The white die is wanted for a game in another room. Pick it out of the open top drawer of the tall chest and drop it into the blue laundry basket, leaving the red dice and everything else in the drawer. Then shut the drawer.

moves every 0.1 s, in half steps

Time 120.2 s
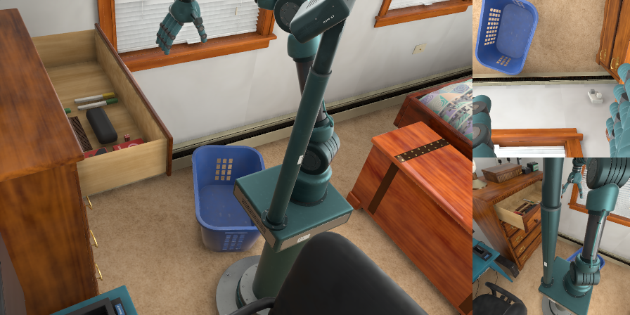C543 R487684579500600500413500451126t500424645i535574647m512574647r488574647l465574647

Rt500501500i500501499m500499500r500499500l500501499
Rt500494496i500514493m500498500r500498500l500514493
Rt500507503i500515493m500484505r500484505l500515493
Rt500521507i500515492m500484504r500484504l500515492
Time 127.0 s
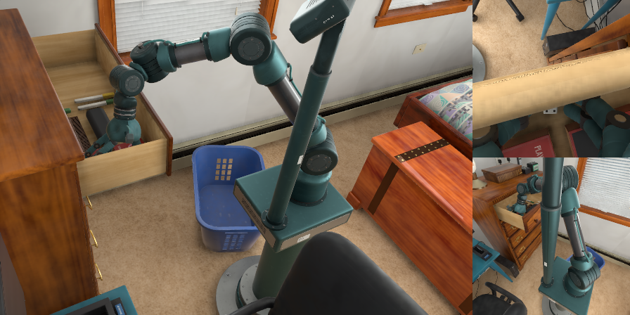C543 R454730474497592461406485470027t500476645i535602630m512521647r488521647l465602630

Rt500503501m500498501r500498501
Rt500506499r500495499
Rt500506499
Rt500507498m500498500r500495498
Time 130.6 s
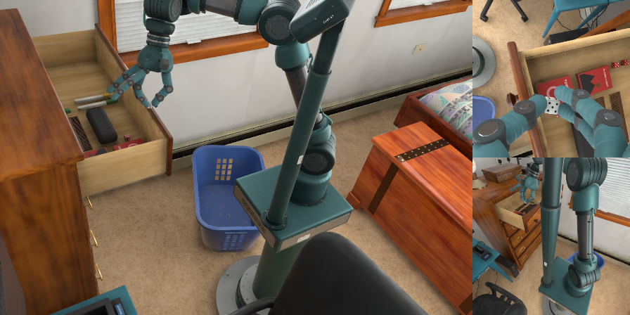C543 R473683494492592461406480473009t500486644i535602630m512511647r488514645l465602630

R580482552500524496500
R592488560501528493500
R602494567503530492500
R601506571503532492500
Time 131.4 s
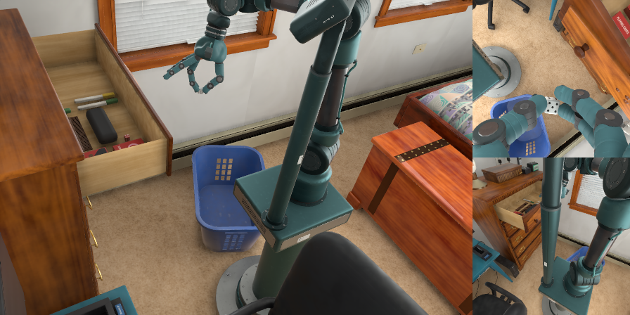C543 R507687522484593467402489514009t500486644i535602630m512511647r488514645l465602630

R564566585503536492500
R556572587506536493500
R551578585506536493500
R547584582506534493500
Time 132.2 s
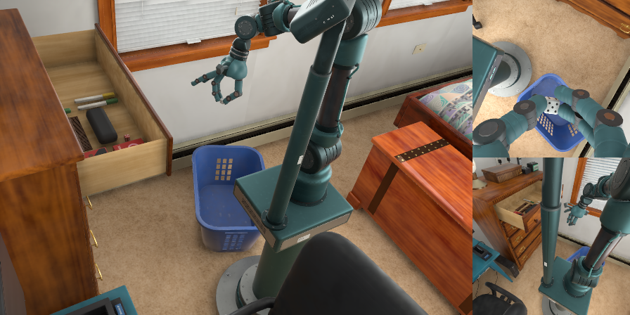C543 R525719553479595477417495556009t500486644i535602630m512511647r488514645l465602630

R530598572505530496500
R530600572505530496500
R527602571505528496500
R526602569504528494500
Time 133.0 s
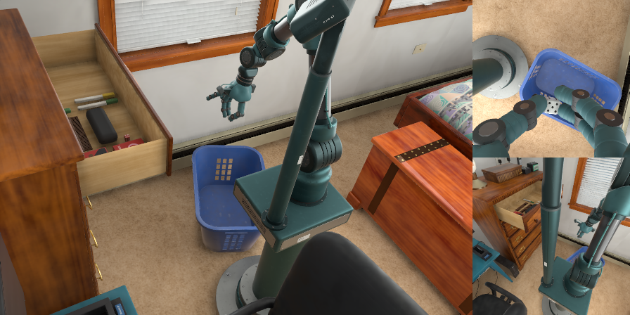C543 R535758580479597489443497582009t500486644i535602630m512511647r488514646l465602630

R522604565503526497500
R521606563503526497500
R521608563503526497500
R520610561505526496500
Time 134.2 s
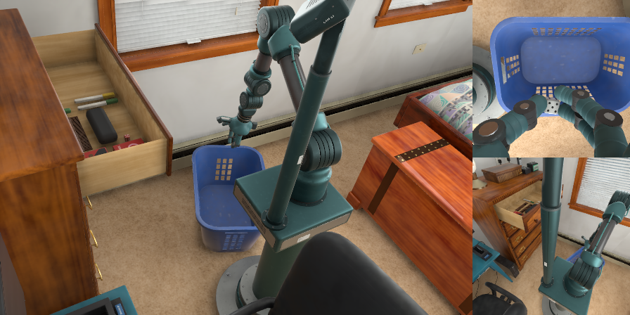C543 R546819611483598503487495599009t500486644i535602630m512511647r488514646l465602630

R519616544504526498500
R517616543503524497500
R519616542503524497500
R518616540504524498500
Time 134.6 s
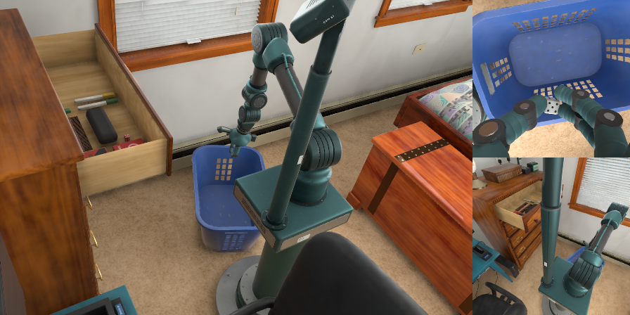C543 R550844621486599508506493600009t500486644i535602630m512511647r488514646l465602630

R515618539505524498500
R514618537505522498500
R514620537503522497500
R514620536503524497500
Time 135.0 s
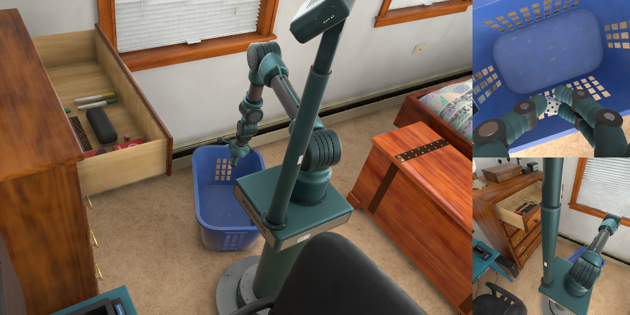C543 R552864627488599511519491598009t500486644i535602630m512511647r488514646l465602630

R513620534503524497500
R511620530505524498500
R512620527504524498500
R510622522504522498500
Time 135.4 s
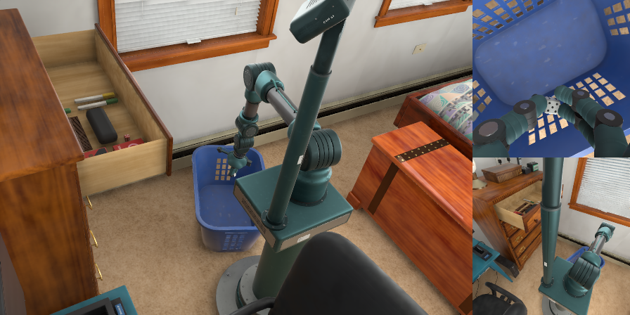C543 R554887633492599514534489593009t500486644i535602630m512511647r488514646l465602630

R508624514504514498500
R502626505
R502626499
R499620498
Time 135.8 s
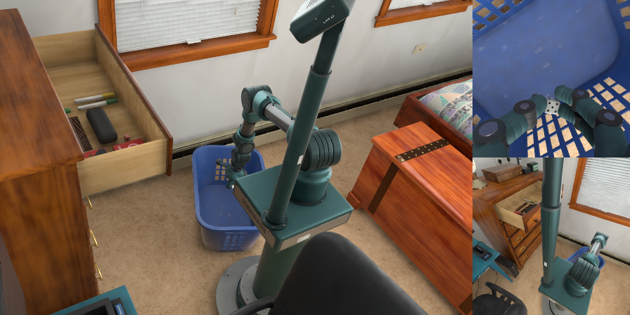C543 R555914635494599516540488591009t500486644i535602630m512511647r488514646l465602630

R499610498
R500596500
R500578500
R502558499
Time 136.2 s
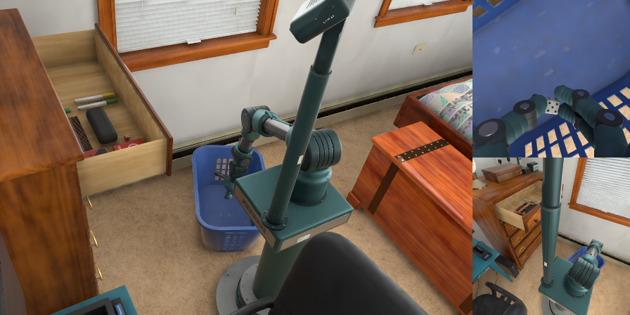C543 R555932635494599516540488591009t500486644i535602630m512511647r488514646l465602630

R500532500
R500514500
hold
hold
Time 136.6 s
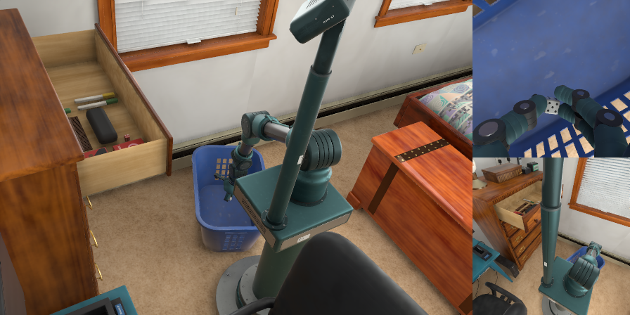C543 R555935635494598516540488591009t500486644i535602630m512511647r488514646l465602630

hold
Rt500498499m500502500r500502500
hold
Rt500497499
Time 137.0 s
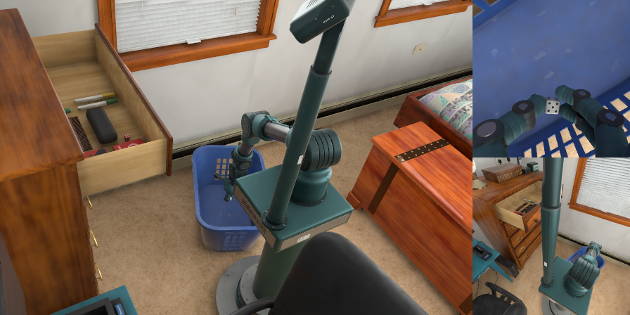C543 R555935635494598516540487591012t500485643i535602630m512512647r488516646l465602630

Rt500497499m500502499r500502499
Rt500496500m500502500
Rt500495501m500502500r500503500
Rt500494501m500502499r500504501
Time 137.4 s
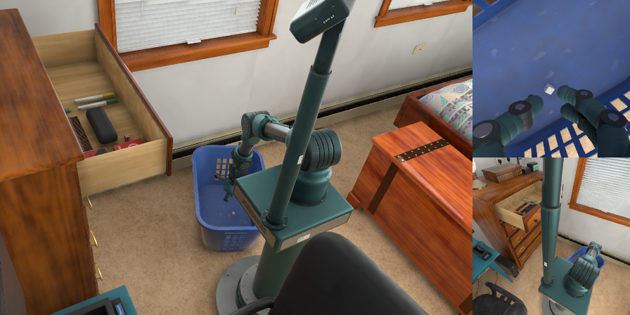C543 R555935635494598516540487591016t500482643i535602630m512514646r488518645l465602630

Rt500495501m500502499r500503501
Rt500496501m500502500r500502501
Rm500504501
Rm500504501r500501501
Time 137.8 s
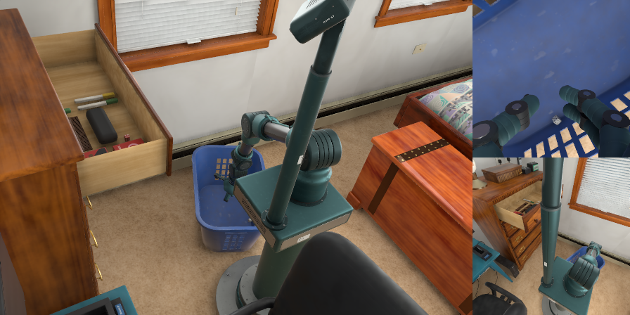C543 R555935635494598516540487591023t500478644i535602630m512516646r488521646l465602630

hold
Rm500503500
Rm500503500
Rm500502500
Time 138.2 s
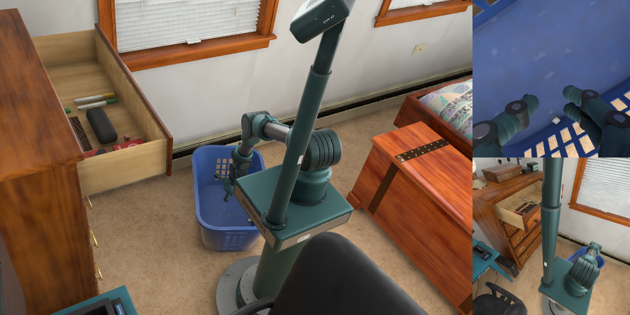C543 R555935635494598516540488591026t500477644i535602630m512520646r488521647l465602630

hold
hold
R500474500
R500444500
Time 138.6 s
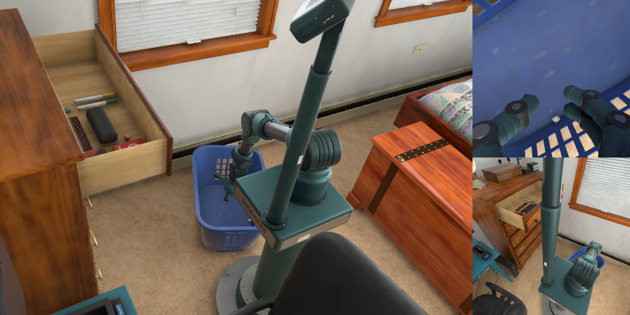C543 R555932635494598516540487591026t500477644i535602630m512521646r488521647l465602630

R499410503
R500394500
R501382502
R500376500
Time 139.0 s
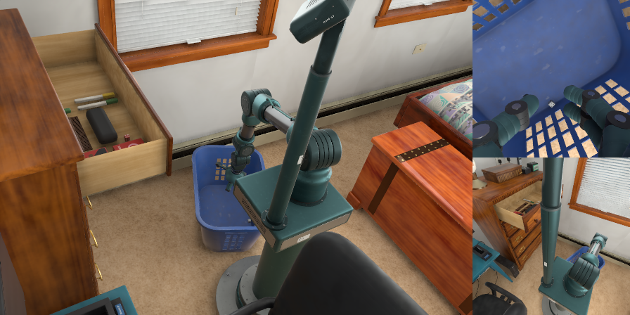C543 R555912635494598517540487591026t500477644i535602630m512521646r488521647l465602630

R500374500498498501500
R497376499500496504500
R497376497500490509500
R493376494500486515500
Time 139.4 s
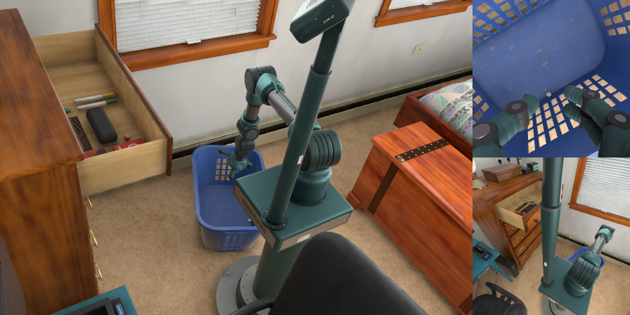C543 R555887635489598517536488592026t500477644i535602630m512521646r488521647l465602630

R491376491501482517500
R490378487502482519500
R486378482502482519500
R483378481502482519500
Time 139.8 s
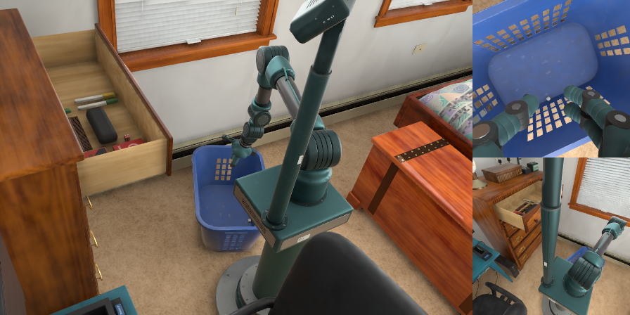C543 R553867632477596516528490596026t500477644i535602630m512521646r488521647l465602630

R477380477502482519500
R473382475502482519500
R469384474502482519500
R468384473502482519500
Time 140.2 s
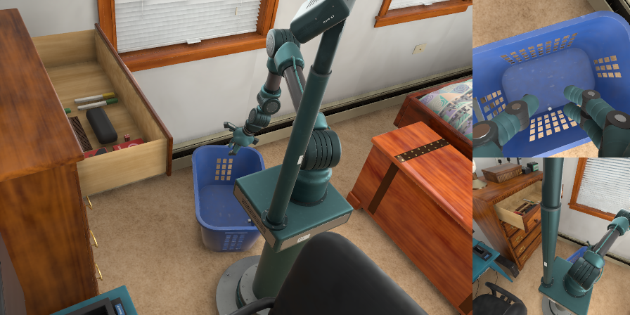C543 R547841627463592514516491598026t500477644i535602630m512521646r488521647l465602630

R466386471503482521500
R462386469503482521500
R462388469502482519500
R459388468502482519500
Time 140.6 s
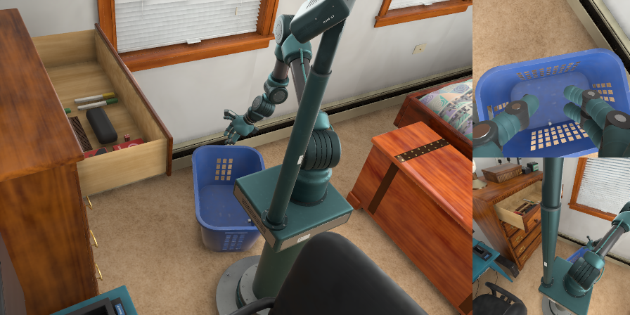C543 R540819621450586511505491599026t500477644i535602630m512521646r488521647l465602630

R459390466502482519500
R455392463503482521500
R454392459503482521500
R453394457503482521500
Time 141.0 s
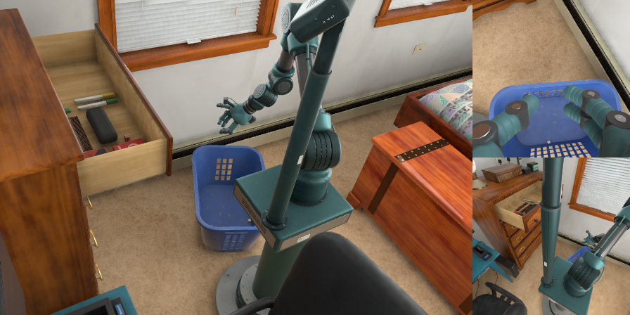C543 R531798613439579506495489599026t500477644i535602630m512521646r488521647l465602630

R451396458502482519500
R450398456502482519500
R448400455503482521500
R444400453503482521500
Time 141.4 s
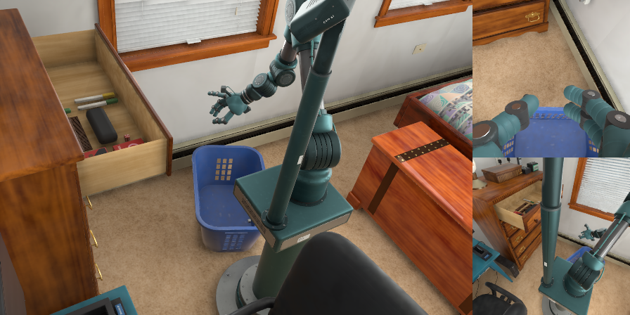C543 R522778604429570500485486598026t500477644i535602630m512521646r488521647l465602630

R443402451503480521500
R441402452503480521500
R441404452503480523500
R438406449503482521500
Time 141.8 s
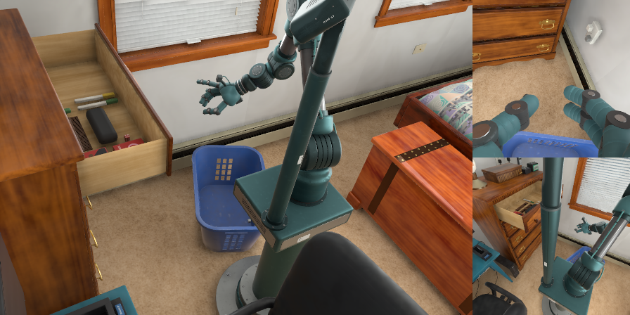C543 R510759594421561491475481595026t500477644i535602630m512521646r488521647l465602630

R435408448504482520500
R435412446504482520500
R433414447503480523500
R429418444503480523500
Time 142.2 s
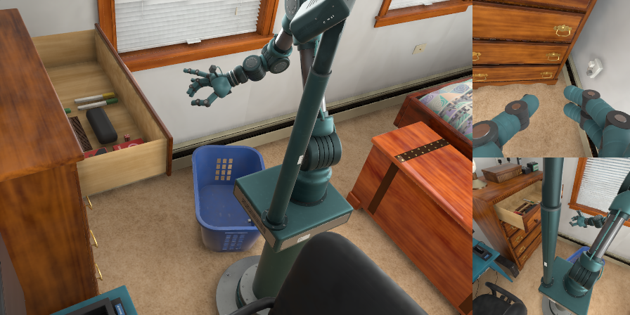C543 R498742584415550482466475591026t500477644i535602630m512521646r488521647l465602630

R423420444503480523500
R420426443503480523500
R414432444503480523500
R411438441503480523500
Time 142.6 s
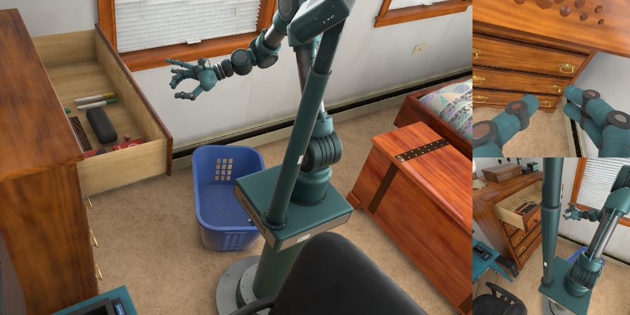C543 R482728572412539472459467585026t500477644i535602630m512521646r488521647l465602630

R411448443503480523500
R418456449503482521500
R429466457501484517500
R443472464502488514500
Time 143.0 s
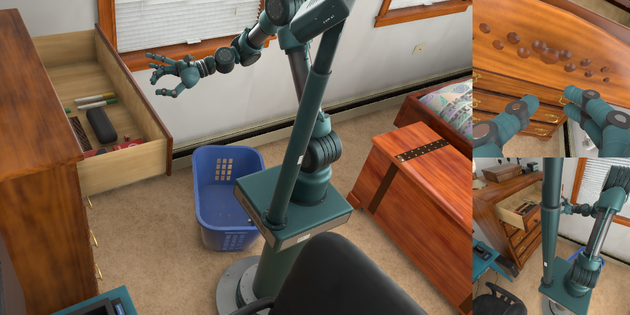C543 R469720563412529463454461580026t500477644i535602630m512521646r488521647l465602630

R466486478
hold
hold
hold
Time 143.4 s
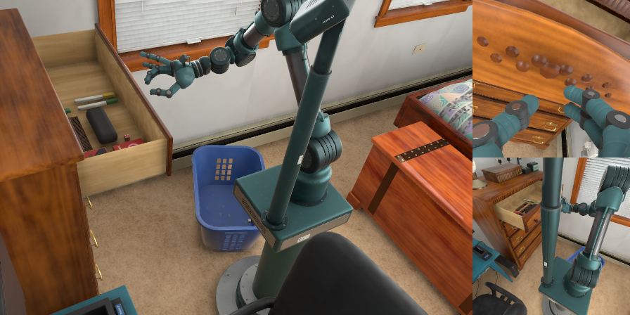C543 R464718560412526461453459578026t500477644i535602630m512521646r488521647l465602630

hold
R481500491
R462500479
R450500472
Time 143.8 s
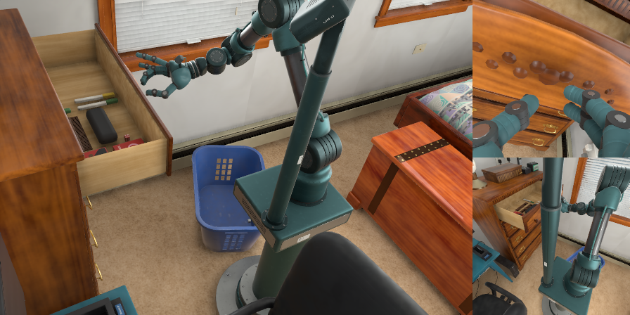C543 R461718558412526461453459578026t500477644i535602630m512521646r488521647l465602630

R454500475
R459500477
R460500478
R457500477
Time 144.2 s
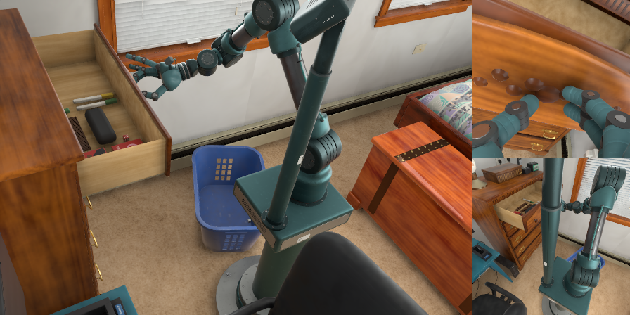C543 R453718554412526461454459579025t500477644i535602630m512520645r488521647l465602630

R446500467m500503502
R434500459500498500500
R425502454m500502503
R417500451
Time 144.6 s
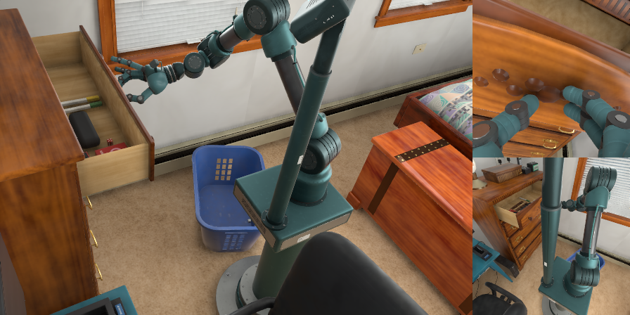C543 R441718547412526461453459579026t500477644i535602630m512520646r488521647l465602630

R417500451m500500502
R415500450m500501502
R416500449m500503502
R416500449m500504503
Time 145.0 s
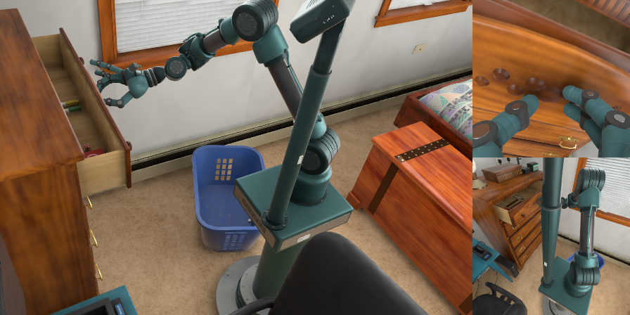C543 R426718539412526461453460579026t500477644i535602630m512520646r488521647l465602630

R417500451m500505502
R423500453m500505502
R426500456m500506502
R432500460
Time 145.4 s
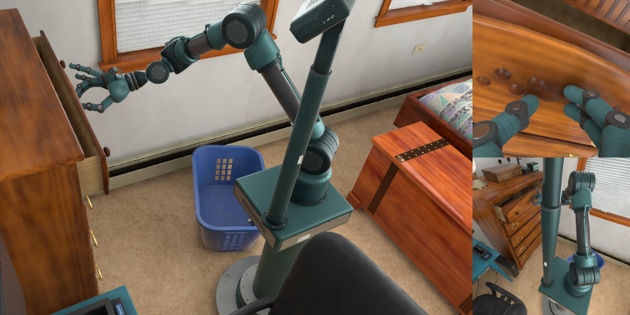C543 R414718532412526461453460579026t500477644i535602630m512521647r488521647l465602630

R436500463m500506501
R443500466
R447500469
R453500473
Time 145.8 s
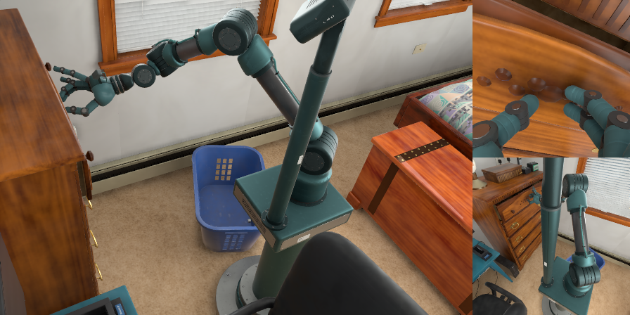C543 R403718525412526461453460579027t500477644i535602630m512522646r488521647l465602630

R456500476m500504502
R464500477m500503502
R470500481m500501502
R474500485m500499502
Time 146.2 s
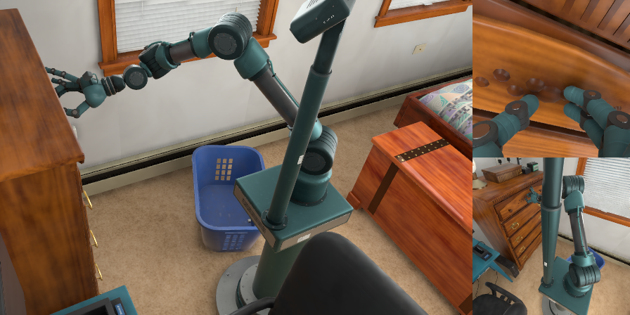C543 R398718523411526462454459579026t500477644i535602630m512520645r488521647l465602630

R477500482m500497502
Rm500496502
R481502478m500496502
Rt500500501
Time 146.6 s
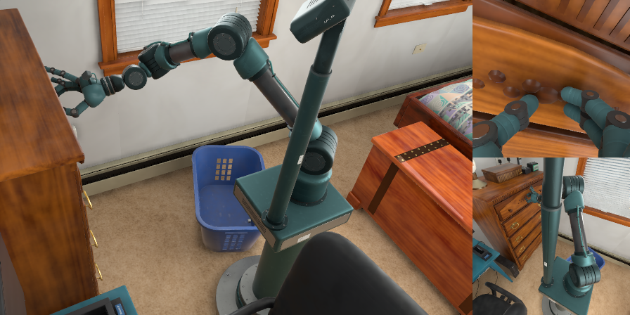C543 R397718523411525462455459579025t500476644i535602630m512518644r488521647l465602630

Rm500495502
Rt500500502
R490502483t500479500i500447518m500523503r500517500l500447518
R508502492t500472499i500449517m500526503r500518500l500449517
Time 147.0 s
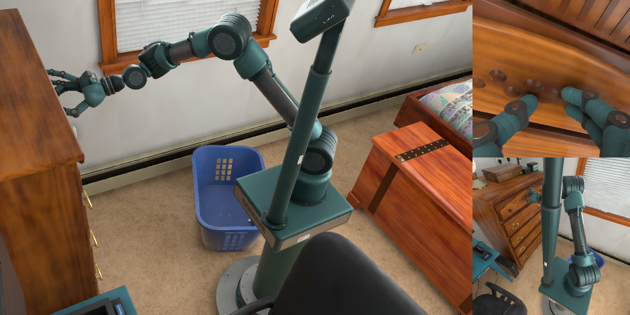C543 R397718523411525462454460579027t500476644i535595635m512518644r488523647l465595635

R528502505t500465497i500455512m500538501r500519500l500455512
R550502524t500474498m500537500r500517500l500484502
R564502535t500485499i500487501m500520499r500516500l500497500
R571494541t500490501i500502500m500508500r500515500l500504500
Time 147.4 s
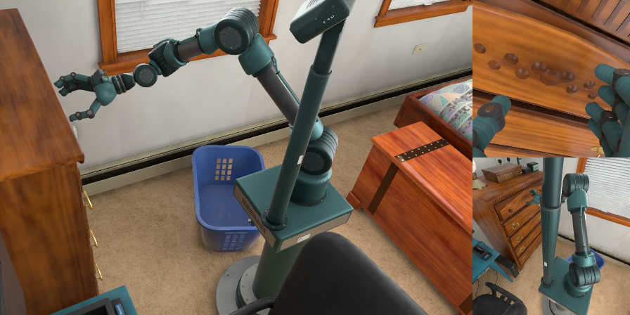C543 R407718527412526461453459579090t500445644i535550647m512558646r488549647l465552647

R570492539t500491501i500509500m500503501r500514499l500508499
R569488537t500491501i500513500m500505501r500512500l500511500
R564488535t500489501i500512500m500508501r500512500l500512500
R558486533t500490501i500509500m500508501r500510500l500509500
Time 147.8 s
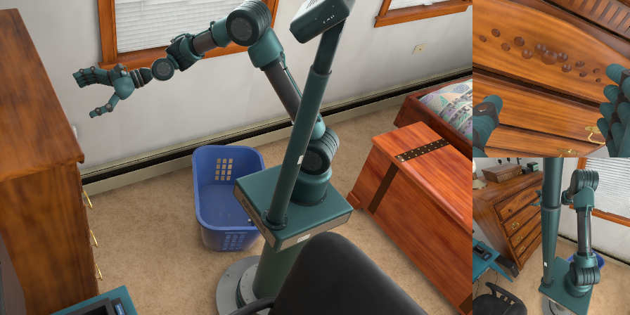C543 R419716534412526461453459578111t500436645i535563647m512565647r488564647l465564647

R550488528t500487500i500511500m500509500r500510500l500507500
R543488523i500506500m500506500l500506500
R538492521i500506500m500505500r500506500l500506500
R531492517i500503500m500503500l500505500
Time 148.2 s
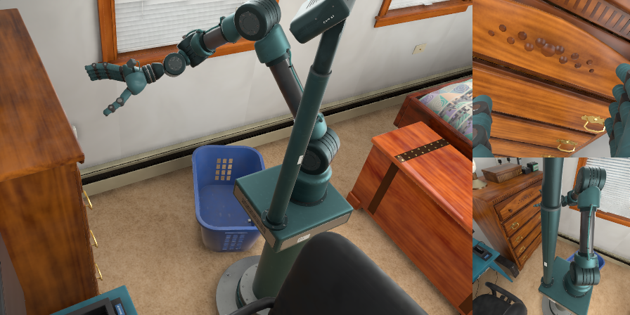C543 R427714538412526461453459578126t500426645i535572647m512572647r488573647l465571647

R521496513
hold
hold
R500498500
